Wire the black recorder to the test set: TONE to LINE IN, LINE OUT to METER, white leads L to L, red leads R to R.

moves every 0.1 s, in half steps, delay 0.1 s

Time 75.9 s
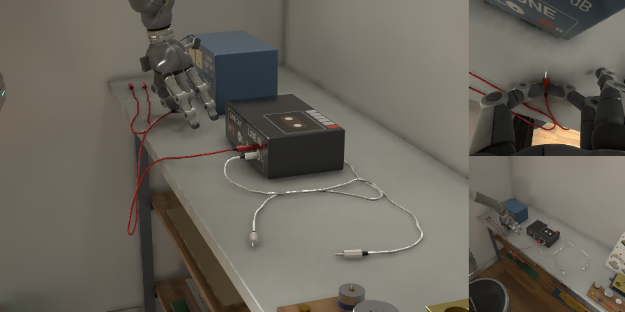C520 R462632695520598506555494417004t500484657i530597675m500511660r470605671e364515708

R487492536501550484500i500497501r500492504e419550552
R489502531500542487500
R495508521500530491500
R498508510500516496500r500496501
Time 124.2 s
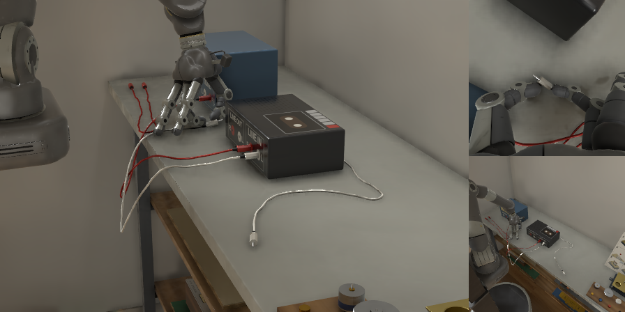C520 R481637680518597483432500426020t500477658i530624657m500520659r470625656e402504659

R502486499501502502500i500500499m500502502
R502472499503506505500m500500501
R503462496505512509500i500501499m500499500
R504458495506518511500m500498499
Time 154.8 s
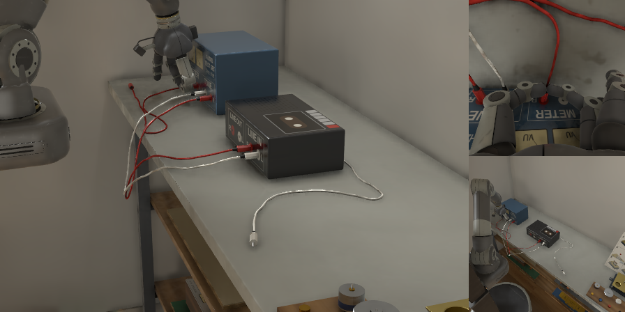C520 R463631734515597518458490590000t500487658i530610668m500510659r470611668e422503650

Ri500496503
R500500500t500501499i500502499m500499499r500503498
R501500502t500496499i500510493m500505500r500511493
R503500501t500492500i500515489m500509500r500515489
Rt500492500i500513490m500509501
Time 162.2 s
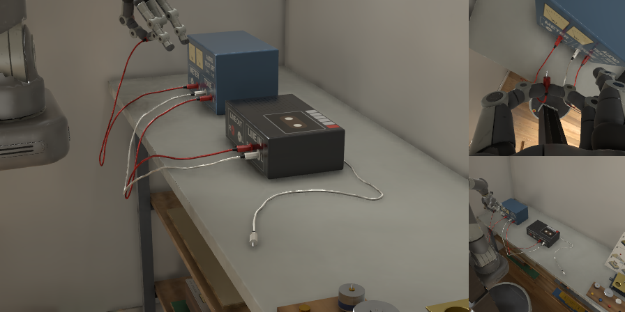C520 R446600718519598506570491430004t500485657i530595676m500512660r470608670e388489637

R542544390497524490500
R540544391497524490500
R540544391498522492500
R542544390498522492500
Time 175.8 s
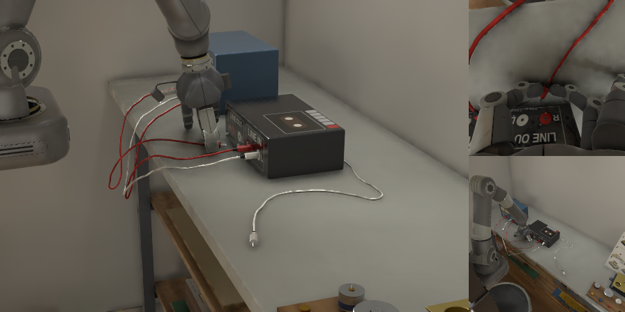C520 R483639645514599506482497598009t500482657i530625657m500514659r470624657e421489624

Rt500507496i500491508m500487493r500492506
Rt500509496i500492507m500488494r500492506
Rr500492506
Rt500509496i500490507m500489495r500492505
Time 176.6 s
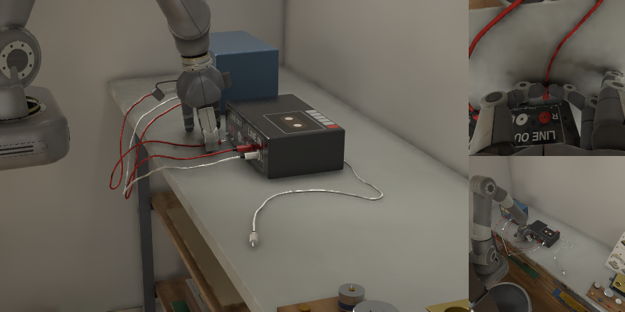C520 R483638646513599507482495598004t500484657i530611668m500512659r470605671e421488622

R492480493500486500500t500509495r500492504
R487472489504478500500
R485472488506474499500t500508496m500487493r500496502
R483476489505474502500t500509495m500485492r500497501
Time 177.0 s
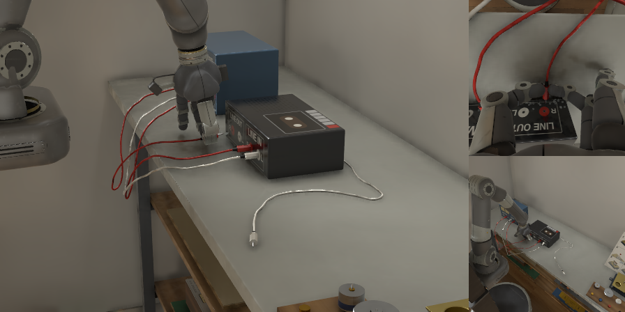C520 R481632644512599512468492594004t500485657i530604673m500512660r470597675e417485614

R487486493504482503500
R495494496503490501500
R499498498t500508496m500487493r500499500
Rt500505497i500504498m500492496r500499501
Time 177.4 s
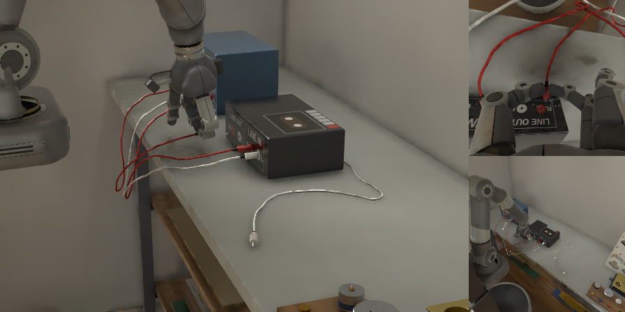C520 R479630643510598515459490591004t500485657i530604673m500512660r470594676e416484611

Rt500504498m500494497
hold
hold
R505504502500504500500r500500499
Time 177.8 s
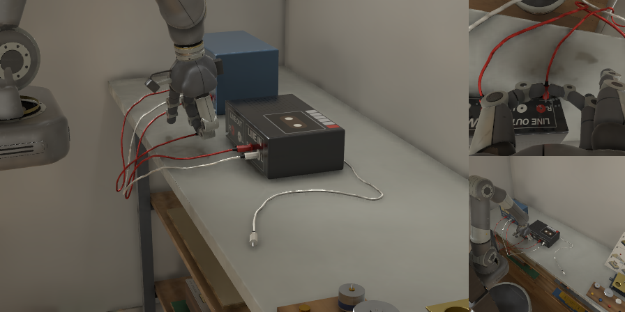C520 R479630643510598515459490591004t500484658i530607671m500512660r470594677e416484611

R511508503502508499500
R521512505502510499500
R528510506501512497500
R526506507501508497500
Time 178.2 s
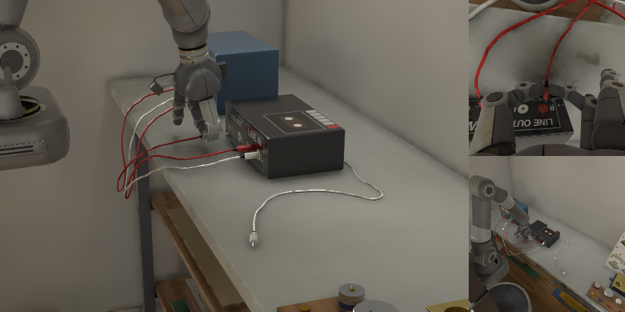C520 R483633644512598515466490593004t500484658i530607671m500512660r470594676e419486613

R520502508t500504497i500499500m500493496r500501500
R516500505m500494497
R513500502i500498501
R508498503i500495503
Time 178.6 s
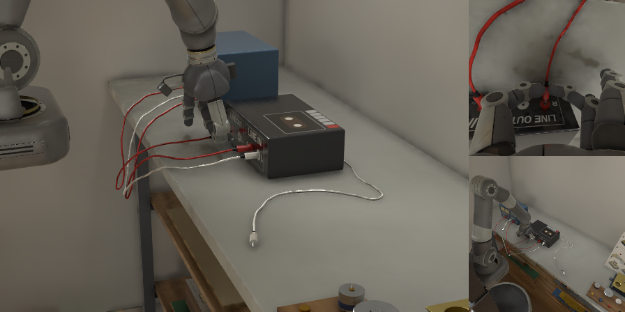C520 R487633645512598515467489594005t500484657i530606671m500512660r470595676e421487615

R508496503t500504498
R508496503
R508496503t500505497m500492496
R505494502500498500500t500506497m500490495
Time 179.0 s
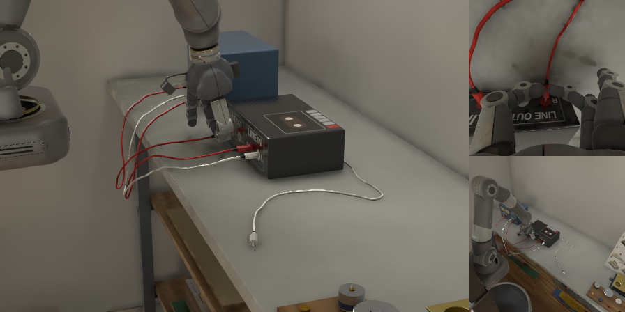C520 R488632645513598515467489594005t500484657i530601674m500512660r470595676e422487615

R505494502t500507496m500489494
Rt500508495m500488493
R503496501t500509494m500486492
Rt500510494
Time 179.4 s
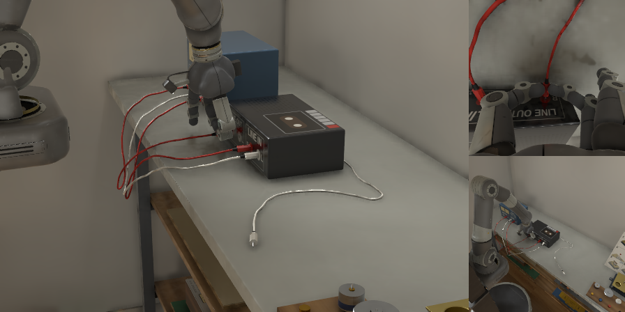C520 R489631646512598515466489594005t500484658i530601674m500512660r470595676e422487615

hold
hold
R502498499499500503500
R502496499498500505500
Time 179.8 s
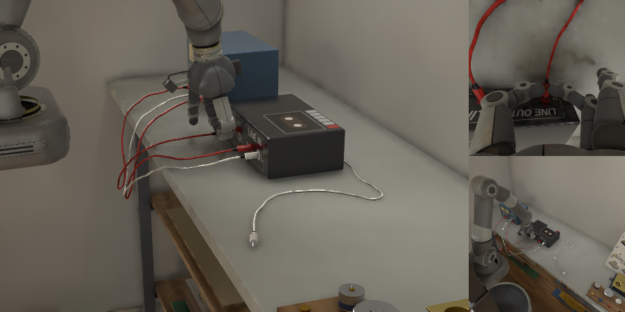C520 R489631646511598515466489594004t500484658i530601674m500512660r470595676e422487615

R502496499505500506500
R503498501513500507500
R504498500514500506500
R504498500513500504500
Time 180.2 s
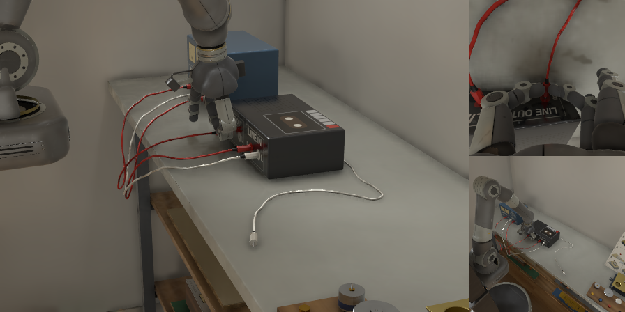C520 R489631646506597523467480592005t500484658i530601674m500512660r470595676e425487613

R503500501502500499500
R504500503489500497500
R502498504486498494500
R502498504488498495500
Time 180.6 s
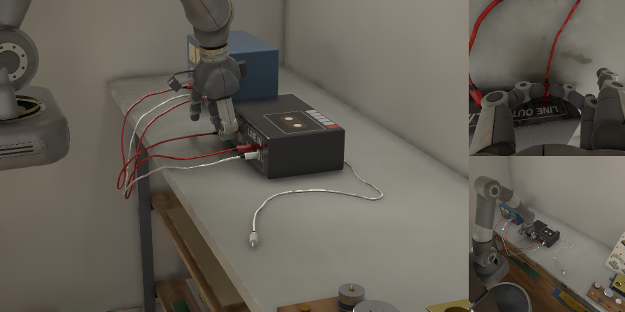C520 R490631646508598518467486593005t500484658i530601674m500512660r470595676e424487614

R504498503492500497500
hold
hold
hold
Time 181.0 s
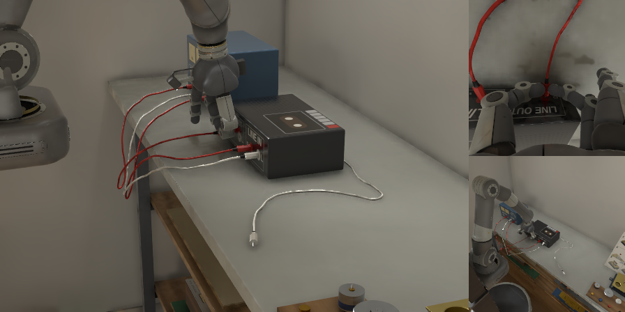C520 R490631646508599514467489594005t500484658i530601674m500512660r470595676e423488616

R501500502t500505497m500492496
Rt500499500m500499500
R498500501t500498500m500501500
Rt500497500m500503500
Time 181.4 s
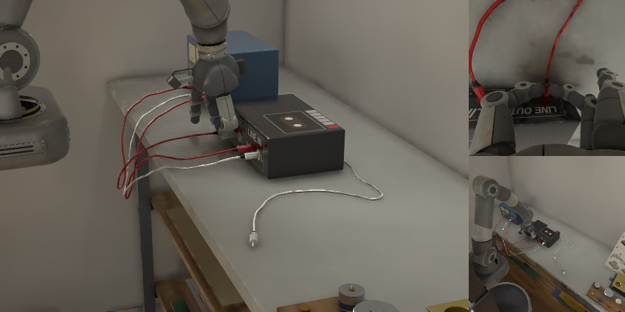C520 R490631646509599514467489594007t500483658i530601674m500513661r470595676e423487616

R500500500t500496500m500505500
hold
R495502498501498497500t500498500i500506497m500503500r500507497
R491502496502496495500i500513492r500518490
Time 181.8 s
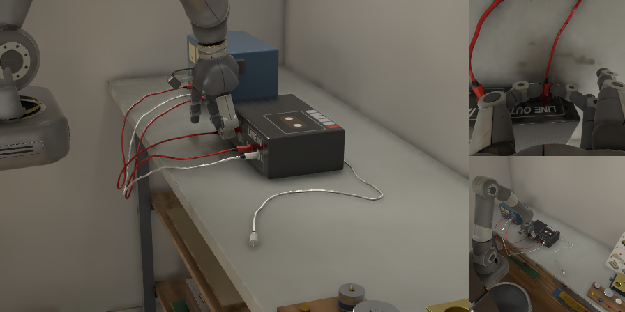C520 R489631646509598515466489593014t500480658i530603673m500517661r470596676e423487615

R486504494503494494500i500512492r500520488
R481504494503492492500t500505500i500517486m500495500r500523484
R484504495503492492500t500506500i500513489
R489502497502494495500m500494500
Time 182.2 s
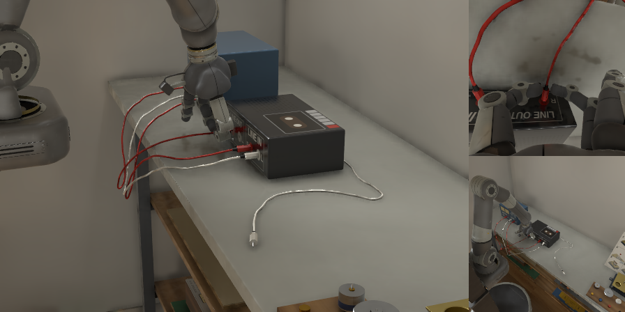C520 R486632645514597517460490591008t500483658i530617664m500514661r470622659e420486612

R495502498t500504500m500494500
Rt500504500m500494500
Rt500500499m500497498
Rt500504498i500502499m500493496r500497502
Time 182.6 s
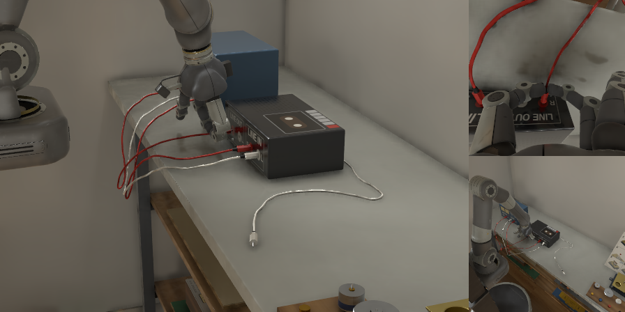C520 R485632645515597518459490591001t500485659i530621661m500510661r470624657e420486612

R500500500t500506496i500497502m500489493r500493506
Rt500507496i500493505m500488493r500493506
Rt500507496i500492506r500492506
Ri500492506r500492506
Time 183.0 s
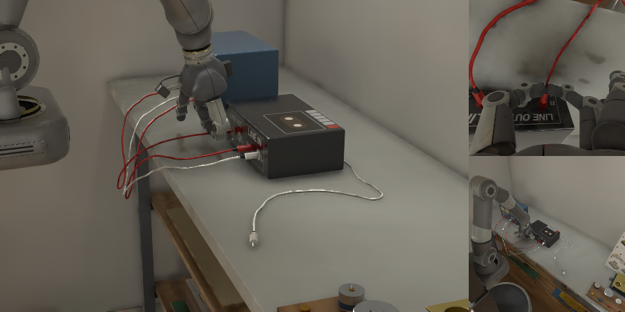C520 R486632645515597518459490591000t500486658i530615665m500509660r470617663e420486612

Rt500507496i500492505m500488493r500492506
R501498502i500492505r500492505
R503496501i500492505r500492505
R505496502505500502500t500508496i500492505r500493504
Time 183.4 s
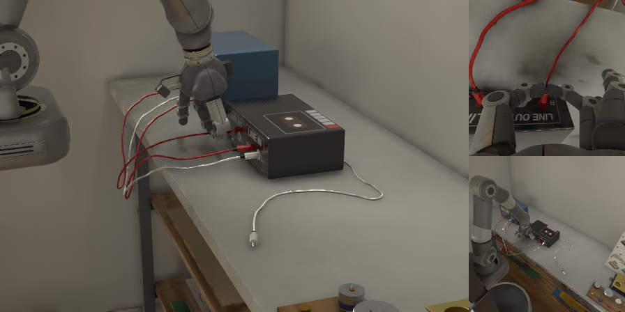C520 R485632645514597518459489591000t500486658i530605672m500509660r470606671e420486612

R511498503511500503500t500509495i500492504m500486491r500492504e511502492
R512498501522500507500e521504484
R510498502530500509500i500496502r500494503
R510498502531500508500i500496502r500494503
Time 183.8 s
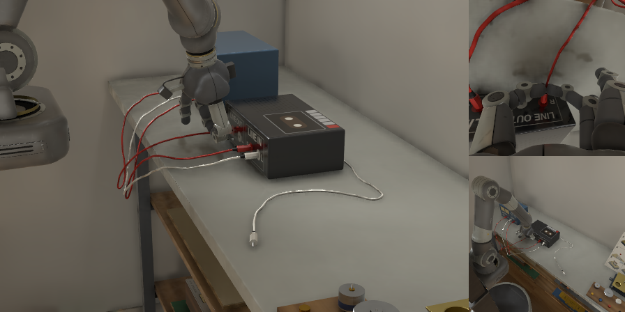C520 R486632645510595531461475588000t500486658i530598675m500509660r470599674e424486608

R510498502528500506500
R508498503504500500500
R506498503478498493500
R505496506467498488500
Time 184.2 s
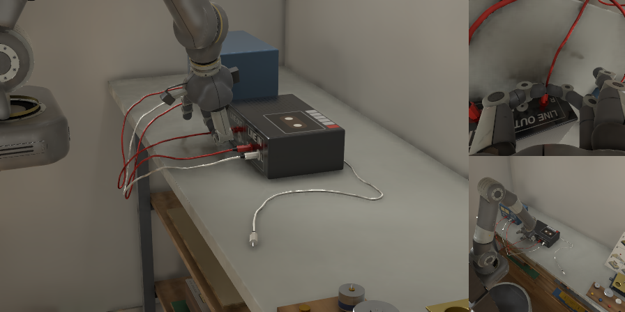C520 R486632645509594534461472587000t500486658i530595677m500509660r470595676e425487607

R505498506467500488500
R506498503486500494500
R508498503510500502500
R508498498526500507500
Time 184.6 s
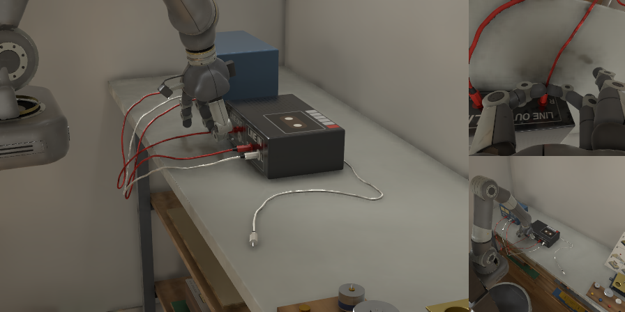C520 R486632645512596525460482590000t500486658i530595677m500509660r470595677e422486610

R509498500534500509500
R508498503529500508500t500507497i500501499m500489494r500501499
R508498503505500502500t500504498i500504498m500492496r500504498
R509498504481500494500t500503499i500510495m500495498r500510495
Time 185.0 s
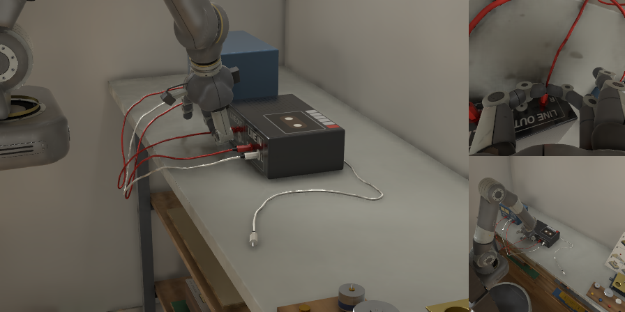C520 R487632645507592539462466586000t500486658i530596676m500509660r470595676e427487605

R508498507469498489500i500512493r500513493
R510498506471498488500i500512493m500494497r500512493
R513498507479500491500
R514498506486500494500i500506497r500505497
